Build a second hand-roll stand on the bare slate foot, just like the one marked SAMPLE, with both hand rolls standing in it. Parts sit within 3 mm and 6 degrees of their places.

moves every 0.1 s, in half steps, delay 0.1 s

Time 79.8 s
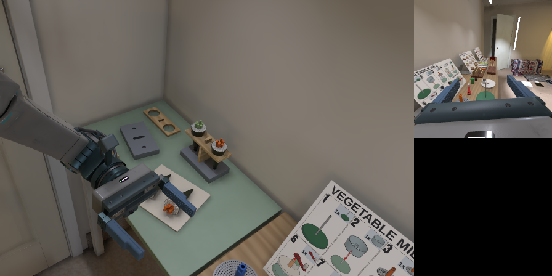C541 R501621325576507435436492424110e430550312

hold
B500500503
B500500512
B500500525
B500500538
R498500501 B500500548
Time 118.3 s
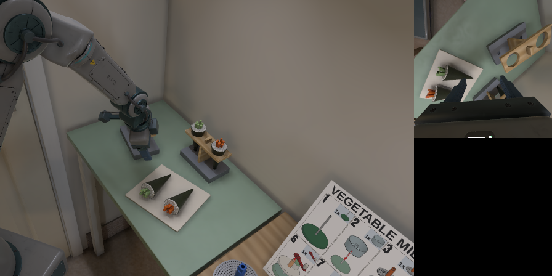C541 R481676426519593531517466592077e436555362

R526518434510580520491
R526520436512580521500
R524520435514580523500
R526522434514580523500
R526526436512580523500e521504488
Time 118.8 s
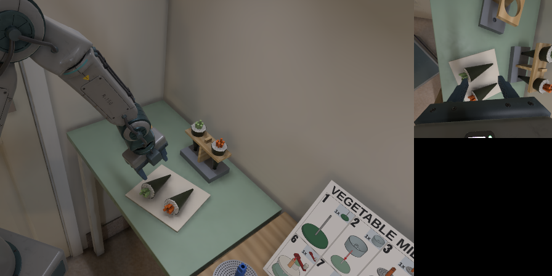C541 R487681410521594528576467555068e437554359

R523528437511580525500e527506489
R523530437511580525500
R523532439511578525500
R522536443509578524500
R521536449507572524500
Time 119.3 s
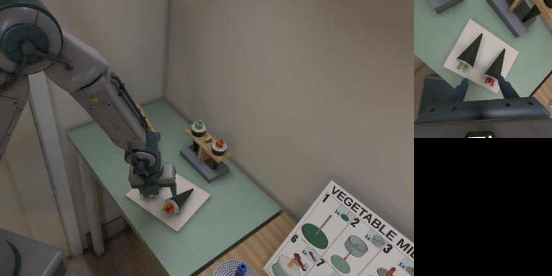C541 R493689394518596522598485484068e445557358

R517538459506564522500
R512536470505550515500
R508532481504536511500
R504520493501520506500
hold
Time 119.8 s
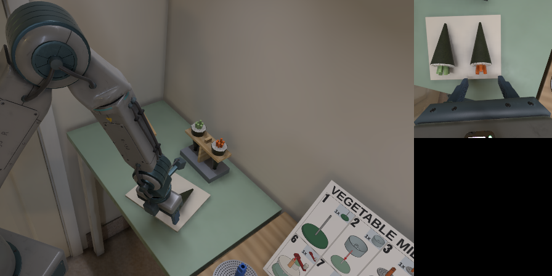C541 R496698387513597520584500445068e453562359

R500502500
R500502500500500500500
hold
hold
hold
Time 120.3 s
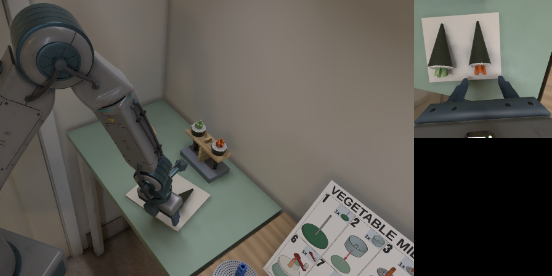C541 R496698387513597519584500445068e453562360

hold
R503504513500502500500
R509508526500504500500
R515510534
R519510535
R517510528
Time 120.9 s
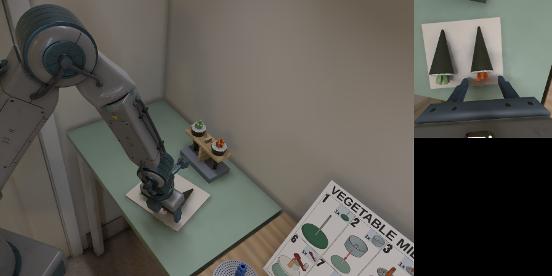C541 R499700393514597519583500444068e453565366

R510506519
R505502507
hold
hold
R500500500500500500480
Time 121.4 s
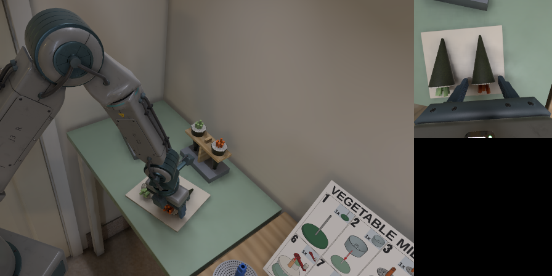C541 R501701396514597519583500444068e454566368

hold
hold
hold
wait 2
R504478499500492498500
R511454498499480496500
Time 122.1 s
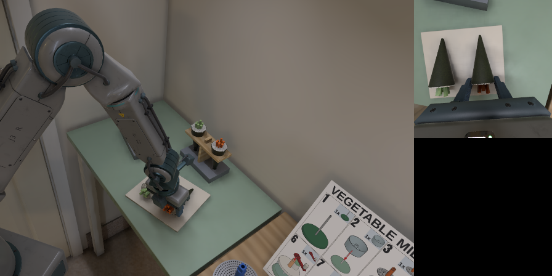C541 R501699396514597519584499445050e453566367

R521430498496460489500
R530418502495440483500e467466463
R537410510494428478500e472468455
R541408521493422476500e476474458
R537414538493420474500e482480468
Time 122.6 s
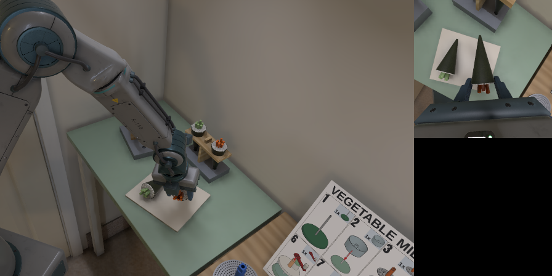C541 R508680397517596523598485490050e445557358

R532422552494420472500
R525432566496420471500
R516440581496420469500
R503448595497422467500
R491454604498424463500
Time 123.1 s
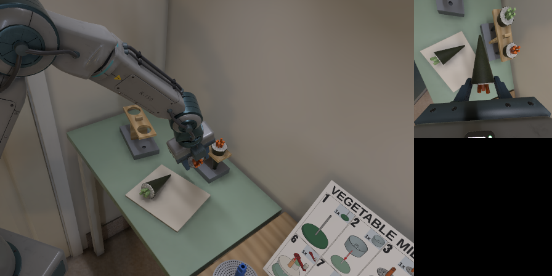C541 R515661414522592533571462559050e443555355

R477458612500426461500
R464460615500428459500
R451464617501430457500
R441466618501432453500
R431466614502436451500
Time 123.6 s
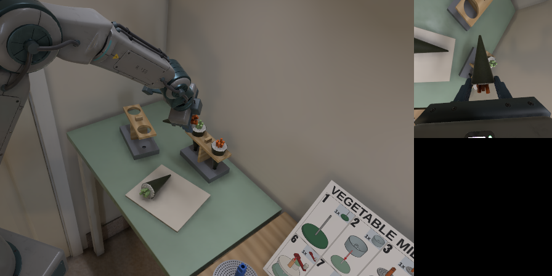C541 R506651444528583549502449586050e441556359

R421468606502440449500
R410472598505442446500
R406480591505444444500
R406490581505450446500
R406500568505456448500
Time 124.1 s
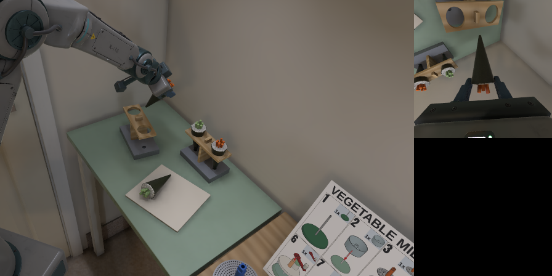C541 R482644473533564569431467564050e430556368

R411512553504464450500
R420518541506470452500
R437524528506476462500
R458526516504482472500
R480518506501490484500
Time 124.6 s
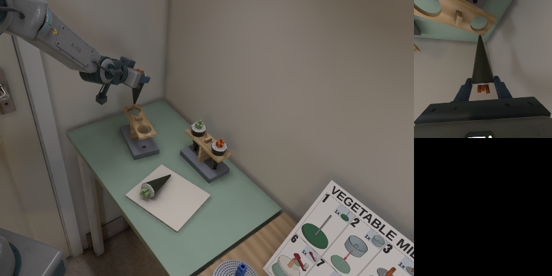C541 R464648483535549580410495543050e414559381

R491508502
R498502500500500498500
hold
hold
R500500500
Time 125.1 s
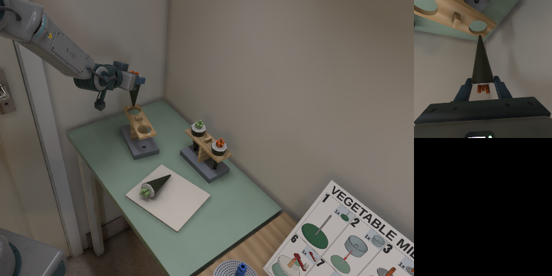C541 R462650484535547581408500540050e412560382

hold
hold
R498516498
R499536494502500498500
R499554494505500497500
R499562494505500495500
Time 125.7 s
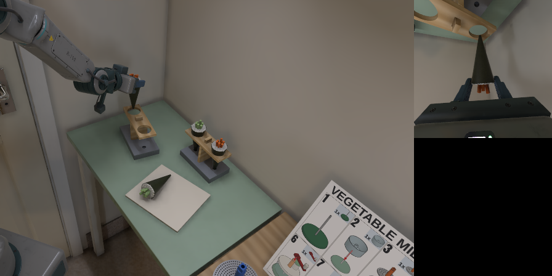C541 R462657483536545582408500540050e413563386

R497568495e494538548
R498566498
R498556500
R500544500
R500532500
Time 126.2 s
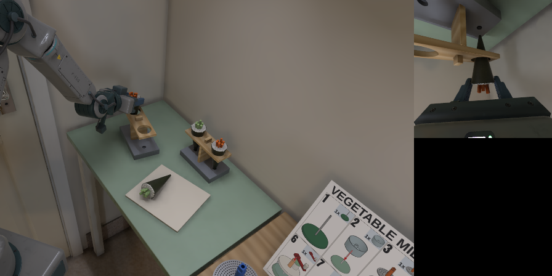C541 R462672482537544582408501540050e413572397

R500522500
R500512500
hold
hold
hold
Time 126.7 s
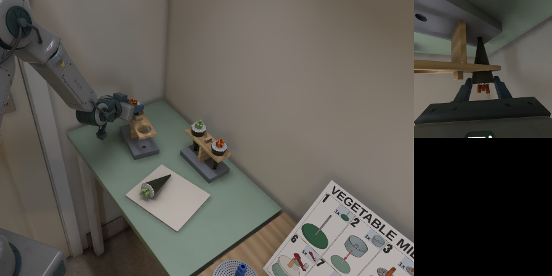C541 R462676482537544582408501540050e413574399

R500500500500500500514
hold
hold
hold
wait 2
R497484485495498495500
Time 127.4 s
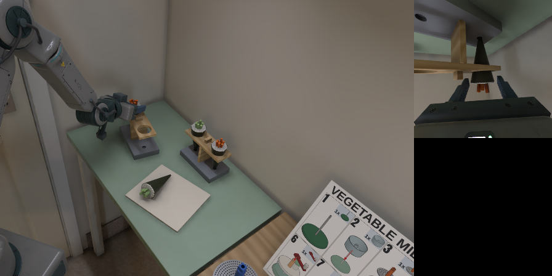C541 R462676482537544582408501540064e413574399

R494470470488494489500
R494464450475486483500
R501470437461478473500
R508480430450470467500
R513492429446464466504
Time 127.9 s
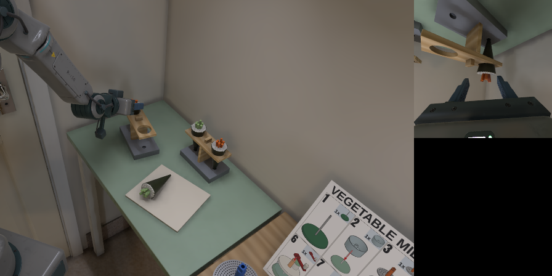C541 R461669469534558574406528521064e410562386

R517500430446458466500
R517506430448454467500
R516510432451452469500
R516512434455452472500
R516512442462456478500
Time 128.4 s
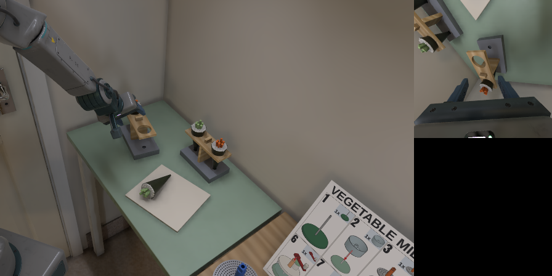C541 R465670450527580554422551464068e419555372

R512510451469460481500
R511510455473460484500
R510514451473458484500e567500455
R515520440471448482500
R512524433467440481500
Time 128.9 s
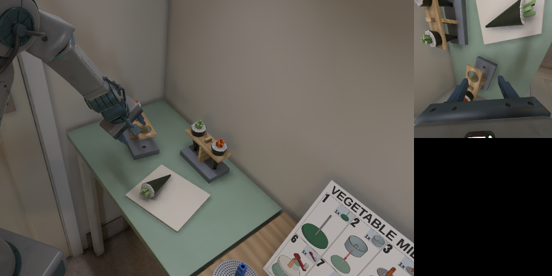C541 R468673438523588542449547428068e437554360

R517528428467434481500
R517530426467428481500
R515534426472424480500
R515538428473424480500
R517542428475424483500
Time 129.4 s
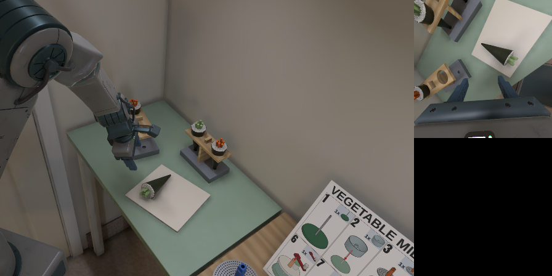C541 R472682417517595527521523405068e450557348

R517544428477422483500
R515548436480426486500
R511550445484432487500
R510546463488446489500
R505540476491462492500e527522508
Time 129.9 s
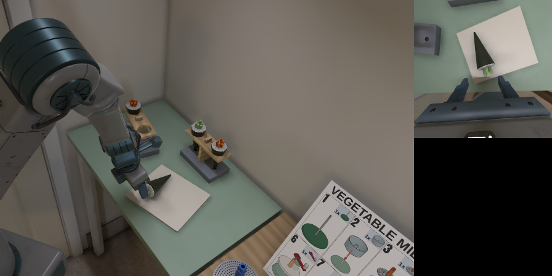C541 R476695401514597521576503435068e460563345

R502526490495480495500e519516506
R503512496498492498500e509508504
Re502502502
hold
hold
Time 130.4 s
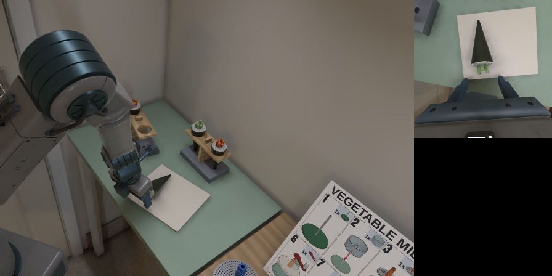C541 R476698400514597520582500442068e463565345

R508504512500500502500
R518508522498498502500
R526510530
R526510532
R519508526
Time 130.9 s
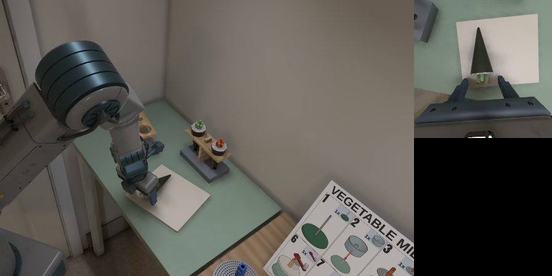C541 R481700406513597519582500443068e468570347

R512506519
hold
R502500502
hold
R500500500500500500481
hold
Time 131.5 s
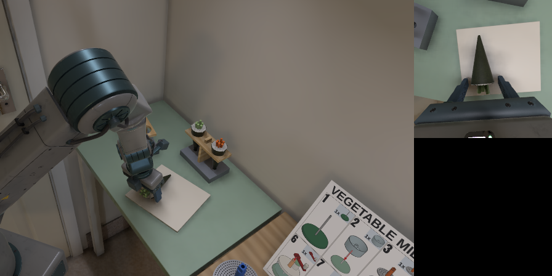C541 R482701408513597519582500443068e470571348

hold
hold
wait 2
R493480505504508503500
R483460513507518506500
R470442526514534511500
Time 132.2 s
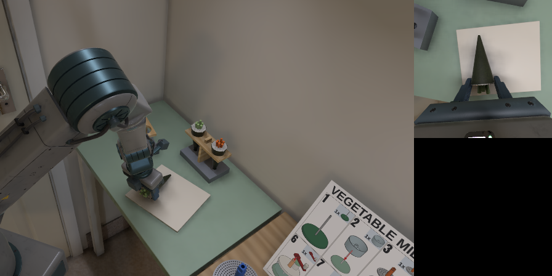C541 R481698409513597520580502440050e467569346

R459434542521550519500
R454426556523562525500
R452422566526566532500
R455422570525564538500
R462426574524560544500
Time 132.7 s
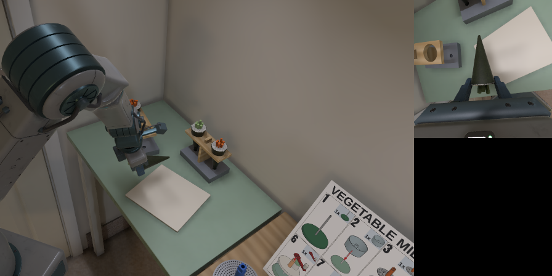C541 R470680422506594534537530412050e458561342

R468430575523558548500
R474434576522554552500
R481440574519548555500
R487446571518544559500
R497450565516540562500
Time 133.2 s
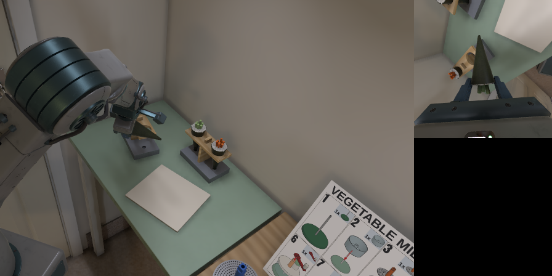C541 R463661444484582555467548419050e468567337

R504452558513536564500
R514456550509530565500
R519462545507524567500
R523474537505520562500
R527486528505516556500
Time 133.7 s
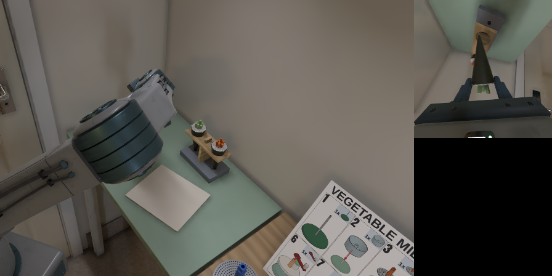C541 R465650457460562567427523435050e486588334

R525500517503510544500
R520510510502504531500
R511510504500502518500
R504506501
hold
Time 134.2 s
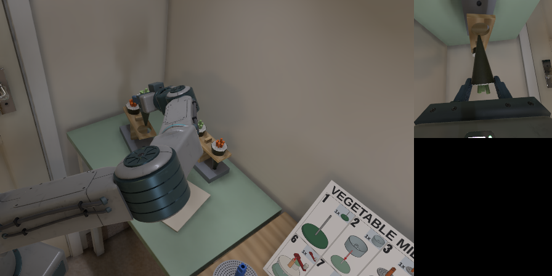C541 R471651460448547571419500441050e493602334

hold
hold
R498516498502500500500
R498536498502500502500
R498552498503500505500
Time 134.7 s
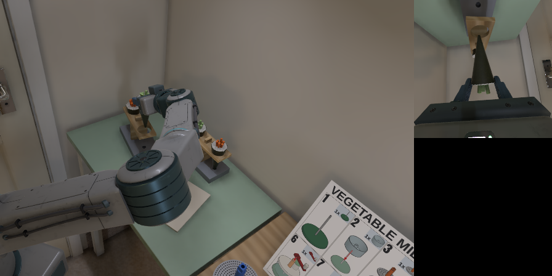C541 R471655460447546572419500441050e494605334

R498562498
R499566496504500503500
R498564498
R500556498
R500542500
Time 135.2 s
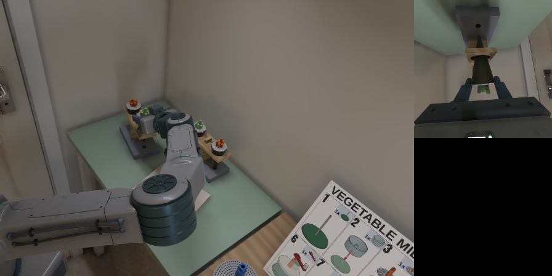C541 R470672459446543573419499441050e498618334

R500530500
R500522500
R500512500
R500504500
hold
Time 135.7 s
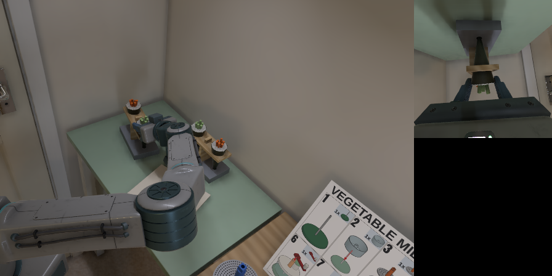C541 R470676459446543573419499441050e499621335

hold
R500500500500500500514
hold
hold
hold
hold
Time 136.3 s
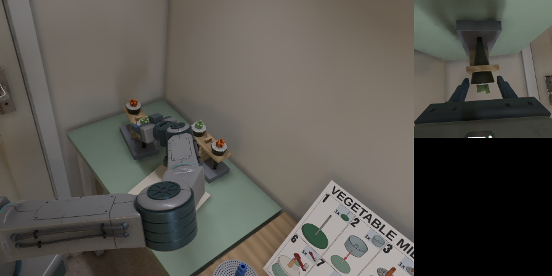C541 R470676459446543573419499441064e499621335

hold
R506484491496502497500
R510468480493504493500
R508452469487510485500
R503448464478514477500
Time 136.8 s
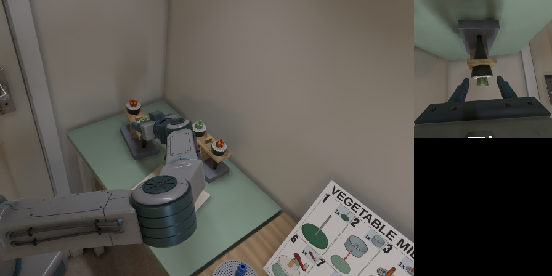C541 R472669455454552572416502445064e496610332

R489450463474516470500
R475456462470516467500
R466460456474514470500
R462462449478512477500
R467472452486508487500
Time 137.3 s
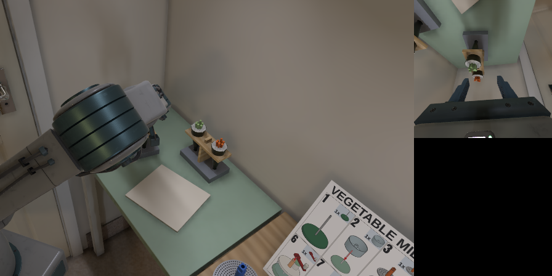C541 R466659444478575562412511455064e470569333

R473482464
R486490479
hold
hold
hold
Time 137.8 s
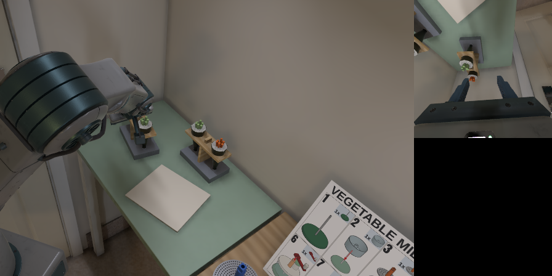C541 R462656439480577561411512455064e464564330

R500500500
hold
hold
hold
hold
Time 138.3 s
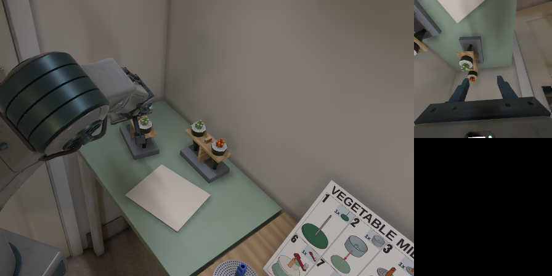C541 R462656439480577561411512455064e464564330

hold
hold
hold
hold
hold
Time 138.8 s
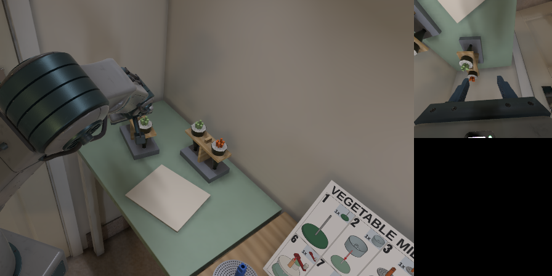C541 R462656439480577561411512455064e464564330

done
